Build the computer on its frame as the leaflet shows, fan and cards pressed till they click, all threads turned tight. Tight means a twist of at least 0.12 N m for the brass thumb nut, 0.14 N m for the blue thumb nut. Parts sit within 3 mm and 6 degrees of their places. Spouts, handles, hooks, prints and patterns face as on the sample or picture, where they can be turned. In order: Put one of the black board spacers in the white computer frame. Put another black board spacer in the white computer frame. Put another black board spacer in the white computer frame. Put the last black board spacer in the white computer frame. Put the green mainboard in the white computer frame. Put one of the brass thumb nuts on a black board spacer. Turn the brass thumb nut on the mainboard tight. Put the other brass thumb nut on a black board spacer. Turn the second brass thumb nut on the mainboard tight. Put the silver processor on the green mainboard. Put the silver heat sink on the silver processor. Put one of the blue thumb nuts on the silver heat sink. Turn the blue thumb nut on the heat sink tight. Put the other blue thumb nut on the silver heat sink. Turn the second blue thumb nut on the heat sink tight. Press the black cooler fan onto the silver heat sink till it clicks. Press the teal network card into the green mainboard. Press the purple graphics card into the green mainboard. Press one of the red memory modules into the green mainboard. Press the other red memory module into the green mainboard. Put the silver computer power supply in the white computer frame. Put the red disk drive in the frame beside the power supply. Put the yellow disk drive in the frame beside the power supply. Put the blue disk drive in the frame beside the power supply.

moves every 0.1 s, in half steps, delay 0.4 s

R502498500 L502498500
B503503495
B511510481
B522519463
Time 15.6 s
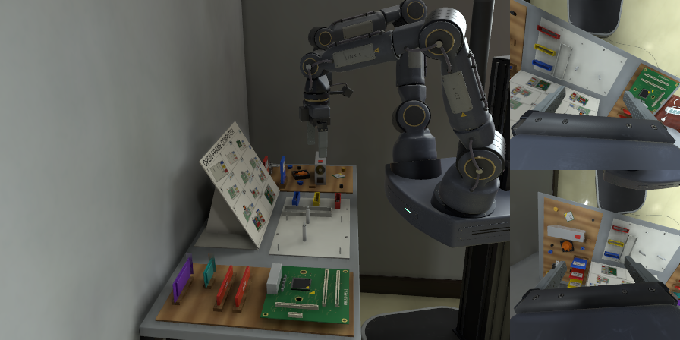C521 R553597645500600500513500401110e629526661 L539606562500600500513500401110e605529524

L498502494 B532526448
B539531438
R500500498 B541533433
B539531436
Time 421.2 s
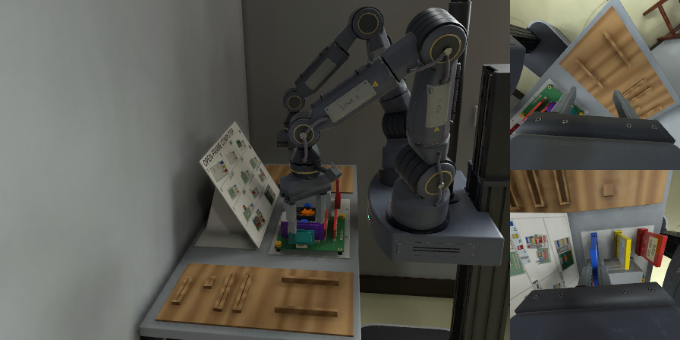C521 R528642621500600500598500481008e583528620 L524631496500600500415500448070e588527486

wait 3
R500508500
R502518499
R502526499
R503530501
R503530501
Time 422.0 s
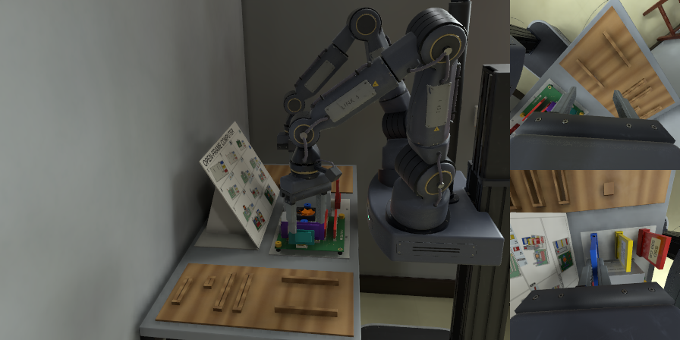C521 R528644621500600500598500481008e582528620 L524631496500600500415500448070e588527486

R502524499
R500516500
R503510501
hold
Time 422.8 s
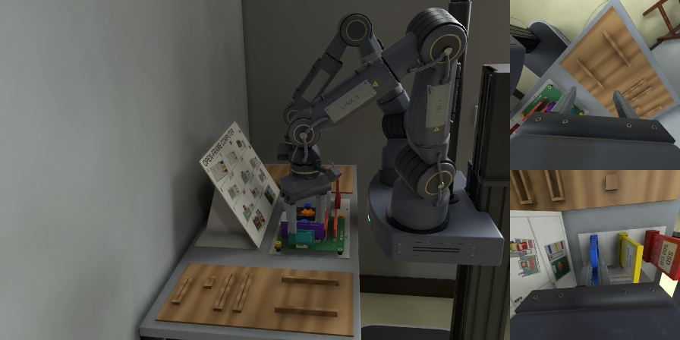C521 R528653621500600500598500481008e575531619 L524631496500600500415500448070e588527487

R503498501
hold
hold
hold
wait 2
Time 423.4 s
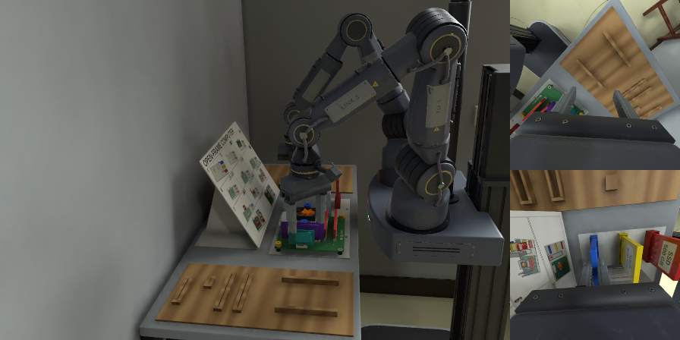C521 R528653621500600500598500481012e575531619 L524631496500600500415500448070e588527486

R500488500
R500474500
R503460501e528484497
R506452506500502500540
R514450516500508500540
R523458530500516500540
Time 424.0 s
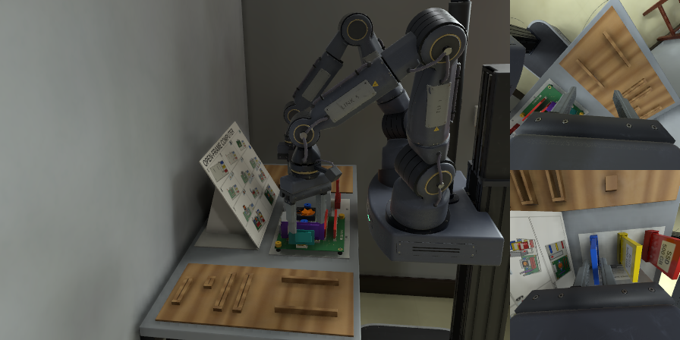C521 R528652621500600500598500481019e576531619 L524631496500600500415500448070e588527487

R537464553500528500540
R547468571500538500540
R558474584499544498539
R562478591502548499500
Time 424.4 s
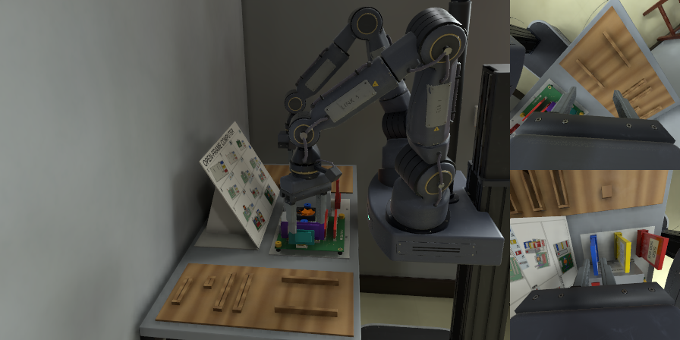C521 R530642623500600500597500477019e583528620 L524631496500600500415500448070e587527486

R566480596502550499500
R565478592500550500500
R560480585499546498500
R551482576502540499500
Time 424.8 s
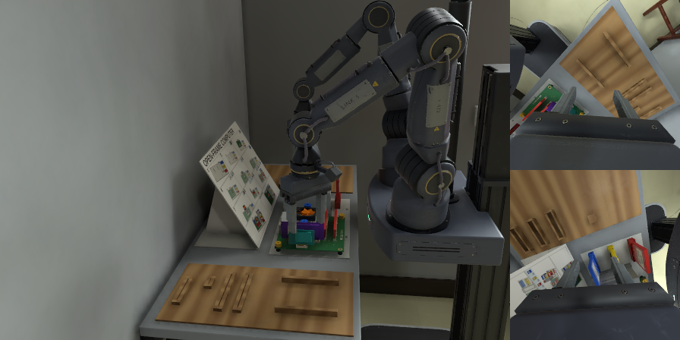C521 R540636638500600499587500451066e595524627 L524631496500600500415500448070e587527486

R538488557502530499500
R525492538502520499500
R515494520502510499500
R508496510500506500500
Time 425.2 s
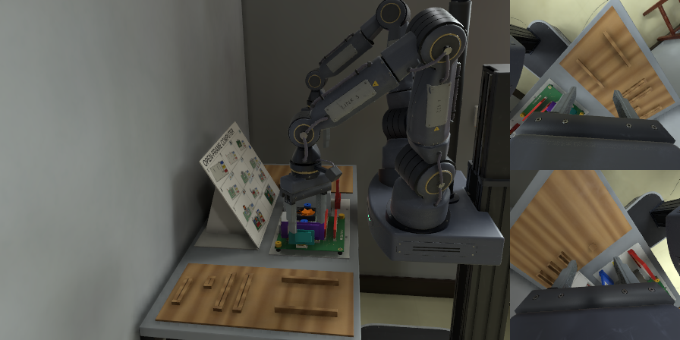C521 R552632656500600499566500425069e609524636 L524631497500600500415500448070e587527486

hold
R503498501
hold
hold
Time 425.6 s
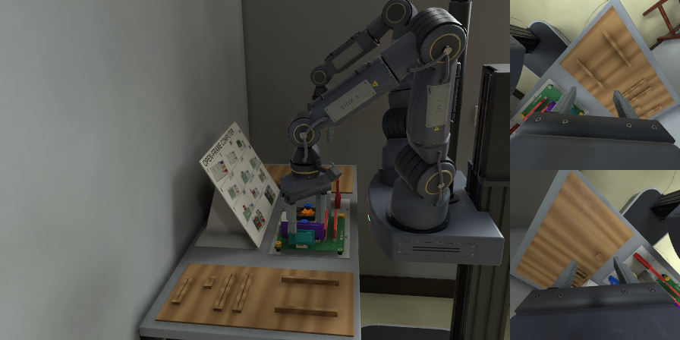C521 R557630663500600500555500417069e615525640 L524631496500600500415500448070e587527486

hold
hold
hold
hold
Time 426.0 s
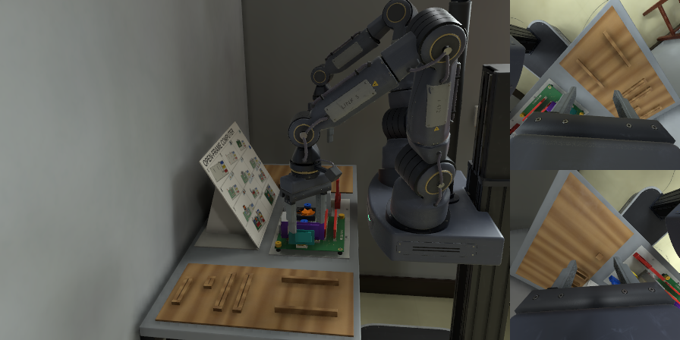C521 R557630664500600500555500416069e616525641 L524631497500600500415500448070e587527486

hold
hold
hold
hold
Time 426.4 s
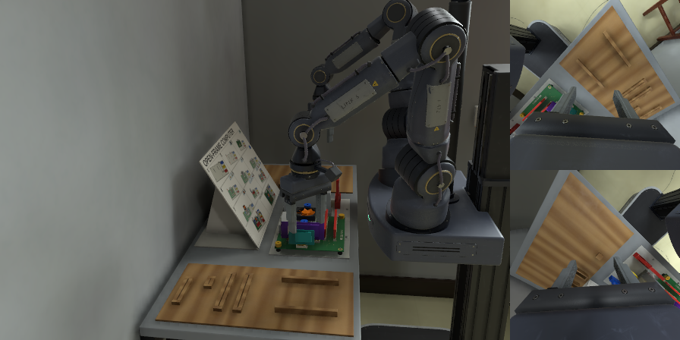C521 R557630664500600500555500416069e616525641 L524631497500600500415500448070e587527486

hold
hold
hold
hold
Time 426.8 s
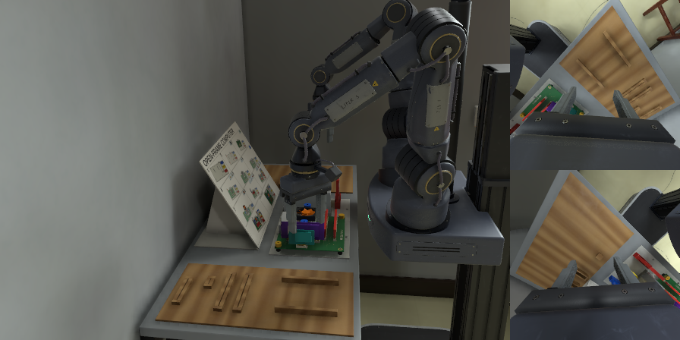C521 R557630664500600500555500416069e615525641 L524631497500600500415500448070e587527486

done
